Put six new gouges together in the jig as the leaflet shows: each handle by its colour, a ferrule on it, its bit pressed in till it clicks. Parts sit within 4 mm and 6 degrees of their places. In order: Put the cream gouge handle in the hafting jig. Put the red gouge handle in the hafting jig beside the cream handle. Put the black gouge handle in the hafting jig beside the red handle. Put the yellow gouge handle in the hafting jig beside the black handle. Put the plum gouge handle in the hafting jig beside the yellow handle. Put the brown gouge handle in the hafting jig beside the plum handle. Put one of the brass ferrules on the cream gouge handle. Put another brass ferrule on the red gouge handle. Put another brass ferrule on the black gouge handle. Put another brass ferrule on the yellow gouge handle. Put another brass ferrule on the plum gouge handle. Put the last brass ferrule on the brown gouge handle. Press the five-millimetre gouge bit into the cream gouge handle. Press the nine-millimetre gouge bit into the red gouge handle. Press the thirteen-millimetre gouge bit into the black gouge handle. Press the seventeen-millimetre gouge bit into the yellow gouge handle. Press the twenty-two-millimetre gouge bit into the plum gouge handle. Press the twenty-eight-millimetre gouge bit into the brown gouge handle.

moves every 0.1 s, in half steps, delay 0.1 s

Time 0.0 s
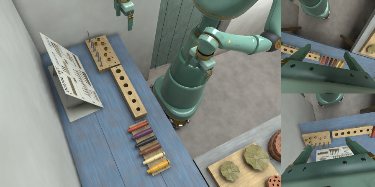C559 R489680466500600500550501414110e506607533 L573690393500600500551500414110e642648408

hold
B501503497
B503511491
B507522482
B510534473
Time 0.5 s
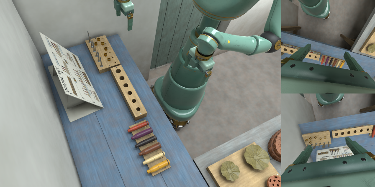C559 R489680466500600500549500413110e507607532 L571690391500600500549500413110e641648406

B513543466
B516549460
B518554456
B518557454
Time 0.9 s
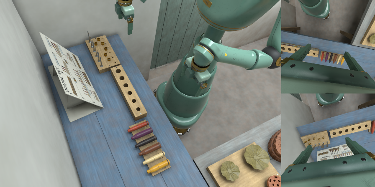C559 R490680459500600501539501408110e514607525 L565690376500600500540500408110e636648386

B518557454
B517553456
B516550459
B513542466
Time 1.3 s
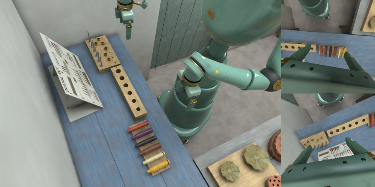C559 R491680451500600501527501404110e523607513 L554691359500600500527500404110e626648359

B510534474
B506522483
B503511491
hold
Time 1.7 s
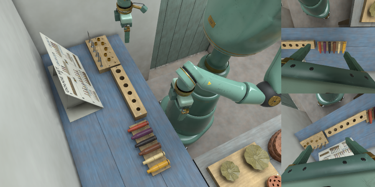C559 R491680446500600501520501402110e528607506 L547691351500600501520500402110e618648344

hold
hold
hold
hold
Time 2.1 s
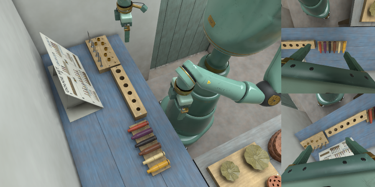C559 R491680447500600501520501402110e529607505 L547690351500600500520500402110e617648343

R500504500 L500502500
R499510502e502514501 L501510502e500502484
R501520502e501528502 L501520502e499508473
R502530501e501538502 L501530498e497518472
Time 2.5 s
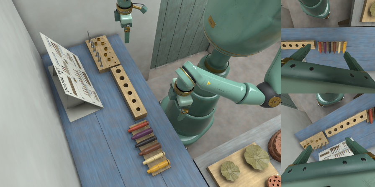C559 R491682447500600501520501402110e529608505 L547692351500600500520500402110e617648342

R501536498e500542500 L499536498e496524476
R500546500e501548498 L500546500e497528479
R499552502e502552499 L502552501e499530479
R500550500e501550498 L502550501e498532483
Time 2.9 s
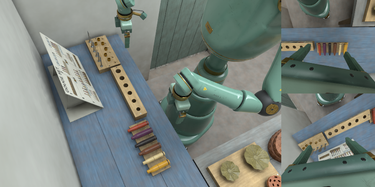C559 R491691447500600501520501402110e529617505 L547701351500600500520500402110e617653337

R500544500e500546500 L501544498e498532485
R500540500e499544502 L500540500e495532486
R500540500e499544502 L500540500e495532486
R500540500e498544501 L500540500e495534486
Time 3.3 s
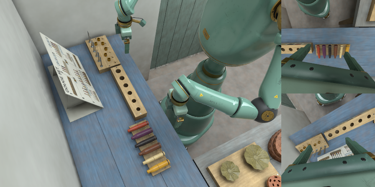C559 R491701447500600501520501402110e529627505 L547711351500600500520500402110e616659334

R500542500e498544501 L500540500e495534486
R500544500e498546501 L502544501e497534487
R502542501e498546501 L500542500e497534489
R502540501e497544503 L500540500e495534488
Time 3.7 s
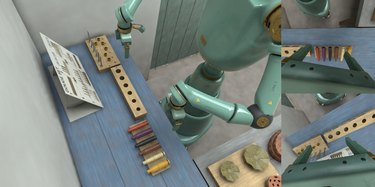C559 R491710447500600501520501402110e529637506 L547720351500600500520500402110e616667331

R500542500e498546501 L500542500e495534488
R500540500e496544501 L502540501e495534488
R500542500e496544501 L502542501e495534488
R500540500e495544503 L500540500e495534488
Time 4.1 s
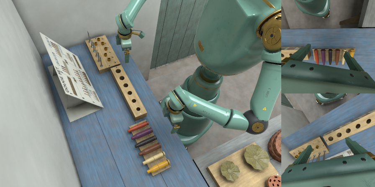C559 R491719447500600501520501402110e528646506 L547729351500600500520500402110e615674328

R500542500e495546503 L500542500e495534488
R500542500e495546503 L500542500e495534488
R500542500e495544503 L501542498501500498500e493532488
R502542501e495544503 L500540500e493532488
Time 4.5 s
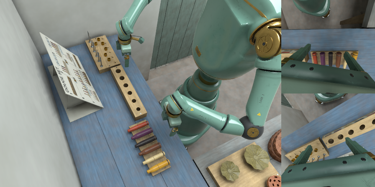C559 R491728447500600501520501402110e527656507 L547738351500600500520500402110e614681326

R500540500e495542505 L502540501e495532486
R500542500e493546504 L502542501e495532486
R500542500e493546504 L500542500e495532486
R500540500e493546504 L500540500e493532486
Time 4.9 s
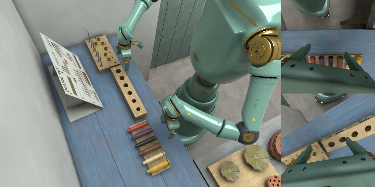C559 R491737447500600501520501402110e526665508 L547747351501600500520500402110e613688323

R500538500e493544504 L500540500e494528484
R499534502e492540506 L500536500e492526481
R499526502e490536508 L500528500e491522479
R500518500e492526506 L500518500e492512481
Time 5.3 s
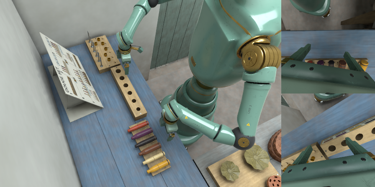C559 R491745447500600501520501402110e524674509 L547755351501600500520500402110e611694320

Re496514501 L500508500e493500486
Le498494493
R502502501
hold
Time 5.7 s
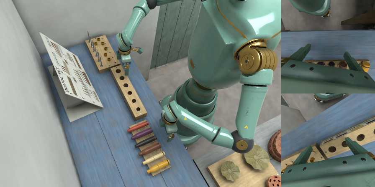C559 R491746447500600501520501402110e523678510 L547756351501600500520500402110e609695317

hold
R500500500500498500494 L500500500499502502495
R501494504500488500500 L499494498500510500500
R499486510500476500481 L496486493500522500481
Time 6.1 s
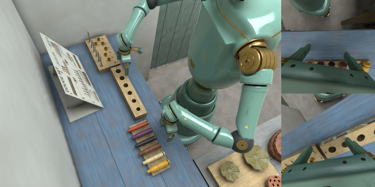C559 R491746447500600501521501402104e523678510 L547756351500600500519500402110e610695317

R495476517501458498500 L493476488499540498500
R494468523501440498483 L489466485499556496467
R493464527501430498500 L488460484499566496500
R494462530501428498484 L489458480499568496485
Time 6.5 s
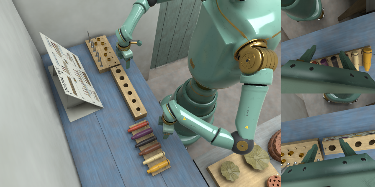C559 R490740451500600501554500416072e523676513 L545750348502600499486500401077e607692315

R494460530502426501500 L487458480499570496500
R494462530502428501484 L487458480497570497485e484486492
R492462529502428499500 L487458480497568497500e485488494
R492460529502428499486 L485458479497568497486
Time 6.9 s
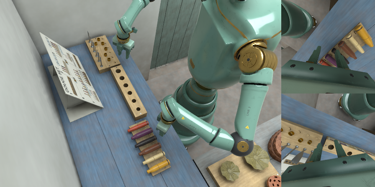C559 R488732457500600502589501455040e523672519 L542741344503600496439499421047e604688312

R493460527502426499500 L485458479497570497500
R493462527502426501500 L487458480497570497495
R492462529502426501500 L485458479495568497500
R494462530502426501500 L484458481494570498500
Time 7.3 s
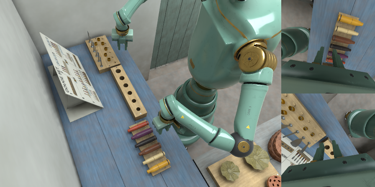C559 R487724463499600503600501508026e524669523 L539732340503600492408499461028e601684310

R492460529502428501500 L484458481496570499500e497492497
R493460527502428501500 L484458481496568501500e499494498
R492460529504428501500 L484458481496568501500e497492497
R493462527502426501500 L482458481496570501500e497492495
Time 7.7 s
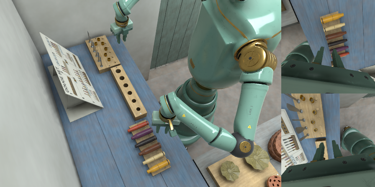C559 R485715469497600503581501559026e525666528 L535723336497599489401499512028e599681309

R491462527501428502500 L482458481496570501500e499494496
R493462527501428502500 L484458481496570501500e501496498
R493466525501436502500 L484458483495568503500
R494472521502446501500 L486460484497566503500
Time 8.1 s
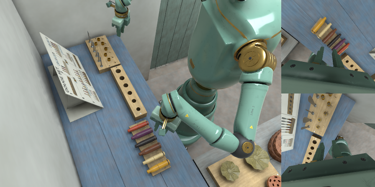C559 R483707475494600502540500592026e527664532 L532714332491599489420499560028e599680308

R496480514500460500500 L485464486498560501500
R498486508500476500500 L487470488498550501500
R499494504500490500500 L492478492498536501500e499506504
R499498502 L495486495499522502500
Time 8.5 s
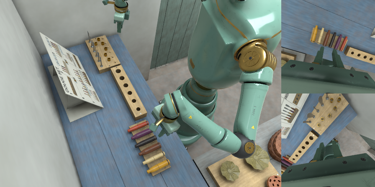C559 R483703478493600501515500599026e528663535 L529706329485599492451500587028e599679308

R502500501500500500500 L499494498499510502500
hold
R500500500
L500500500
L500502500501500498500
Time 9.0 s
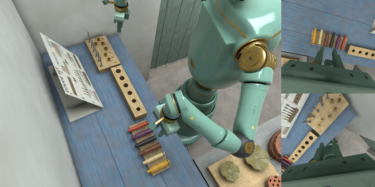C559 R483703478493600501515500599026e528663535 L529705329483598493457500590028e599680308

L499514496502500494500
L499530487504500491500
L500554477509500482500
L497576470513500474500
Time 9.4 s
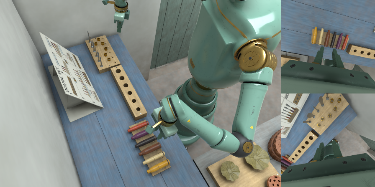C559 R483703478493600501515500599026e528663535 L528710327489599495457500590028e599681309

L496588466514500471500e476534529
L497592464512500470500e468526527
L497592462512500468500e460516525
L497590462512500470500
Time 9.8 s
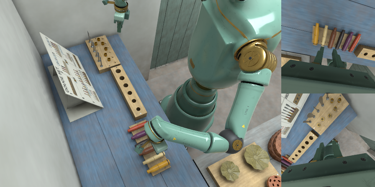C559 R483703478493600501515500599026e528663535 L528729319511599506457500590028e594686314

L496578466511500474500
L497564472510500478500
L499544481506500485500
L499526489502500492500
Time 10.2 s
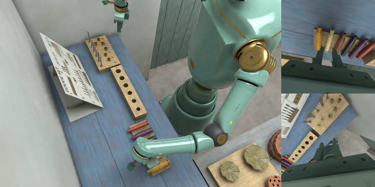C559 R483703478493600501515500599026e528663535 L527743313528595515456499590028e582689321

L499512496
hold
L500500500
hold
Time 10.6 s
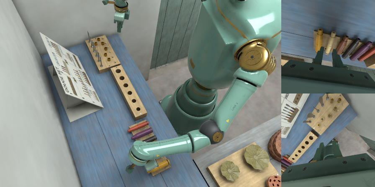C559 R483703478493600501515500599026e528663535 L527747312532594516457500590028e579689323

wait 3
L501508502
L502520507
L503532511
L505538512
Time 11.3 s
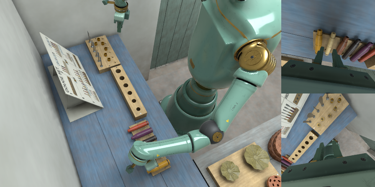C559 R483703478493600501515500599026e528663535 L528749312532594515456500590028e579690324

L510538511
L511534507
L509528504
L505518503
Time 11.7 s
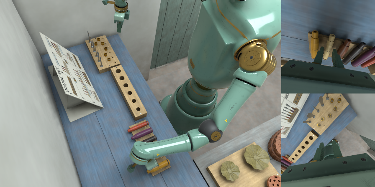C559 R483703478493600501515500599026e528663535 L529757315532594515456500590028e580693326

L504508501
L502502501
hold
L500500500500500500472
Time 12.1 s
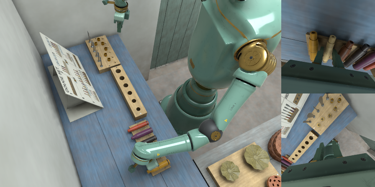C559 R483703478493600501515500599026e528663535 L530759315532594515456500590028e581694327

hold
hold
hold
L500496500
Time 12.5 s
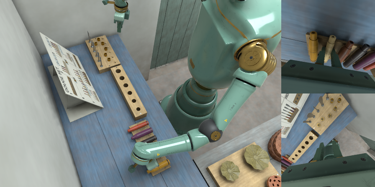C559 R483703478493600501515500599026e528663535 L530759315532594515456500590019e580694327

L500484500
L501468502
L496450514498502508500
L493442525495502517500
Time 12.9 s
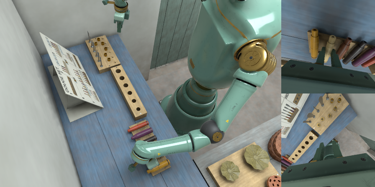C559 R483703478493600501515500599026e528663535 L530755315531594515457500590019e582694326

L490448539491502525500
L487462548490502530500
L484478552489504534500e545524501
L483486549489504534500e543530511
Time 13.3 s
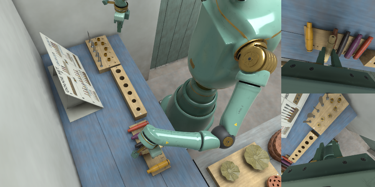C559 R483703478493600501515500599026e528663535 L527745324512599507459499591019e591694321

L482488551489502534500e540530514
L483488549489502534500e535526515
L483488549489504534500e534526519
L483486549489504534500
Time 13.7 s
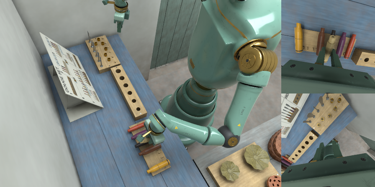C559 R483703478493600501515500599026e528663535 L523742334487599498461497592019e600700324

L483486549489504534500
L484486552488504536500
L484486552488502536500
L485484550487502534500
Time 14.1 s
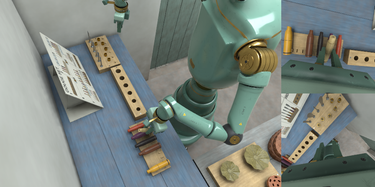C559 R483703478493600501515500599026e528663535 L520740345462592489465496593019e606705328

L485484550487504534500e525524529
L485484550488504536500
L485482550488504536500
L485482550487502536500
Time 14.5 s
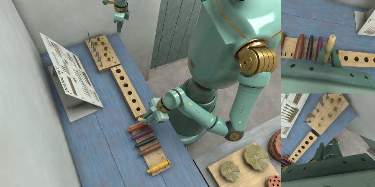C559 R483703478493600501515500599026e528663535 L517737354443580483467496594019e612710334

L484482552487502536500
L486480552487504536500
L487480550489504534500
L487480548489502534500
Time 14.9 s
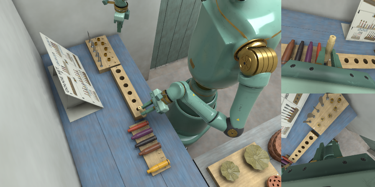C559 R483703478493600501515500599026e528663535 L513733366422559477470498595019e615713339

L490482545489502532500
L492484537489504526500
L495490526493504519500
L495494517497502512500
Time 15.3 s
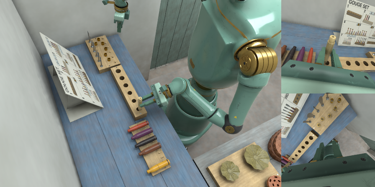C559 R483703478493600501515500599026e528663535 L511729375412540475473500596019e616716344

L498496508498500506500
hold
hold
hold
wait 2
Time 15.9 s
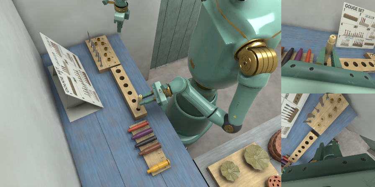C559 R483703478493600501515500599026e528663535 L510729376410536475473500596019e616716345

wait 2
L499506502
L499512504
L498520506498500499500
L498526506
L498526506
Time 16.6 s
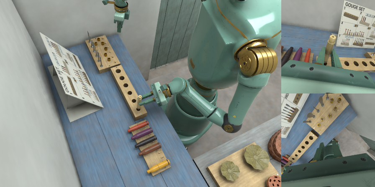C559 R483703478493600501515500599026e528663535 L510731377410536475473500596019e616717346

L501520502
L502514501
L500512500
L500514500
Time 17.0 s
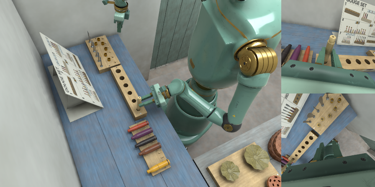C559 R483703478493600501515500599026e528663535 L510736377410536474473501596019e616717347

L500518500
L500524500
L500530500
L500532500
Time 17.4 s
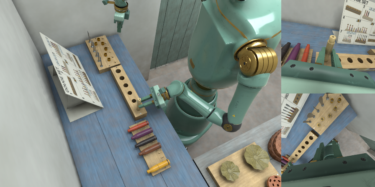C559 R483703478493600501515500599026e528663535 L510740377410536474473501596019e616717347

L500530500
L500522500
L500514500
hold
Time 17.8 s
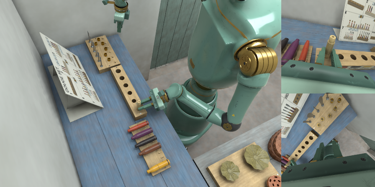C559 R483703478493600501515500599026e528663535 L510746378410536474473500596019e616717348

L500502500
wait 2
L500502500500500500515
L500502500500500500508
hold
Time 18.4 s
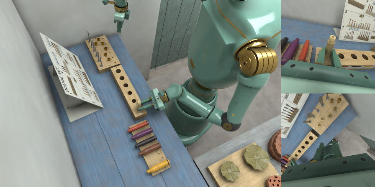C559 R483703478493600501515500599026e528663535 L510747378410536474473501596019e616717348

hold
L504490501
L512476503
L522454504
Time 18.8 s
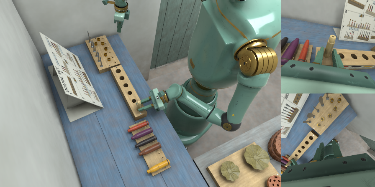C559 R483703478493600501515500599026e528663535 L510746378410536474473501596027e616717348

L530432506501500498500
L525424500504498491500
L511430490507496479500
L501448482510496470500
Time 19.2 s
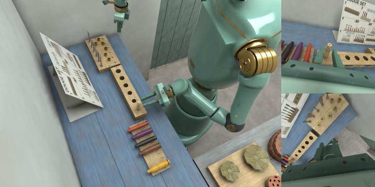C559 R483703478493600501515500599026e528663535 L515734378411539475472500596027e620717347

L493472480513498466500
L489488479513498464500
L490498477513496464500
L490504477513496464500
